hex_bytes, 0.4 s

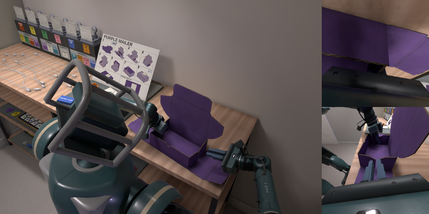R 224 774 688, -76 31 57, 50 -26 82, 10. L 19 846 875, 27 91 32, -76 0 65, 2. Base. Camera 1726, 1 61 79, 100 -2 0

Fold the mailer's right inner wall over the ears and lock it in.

7547956F68D2613535FFF800800800800800800FEE800800800
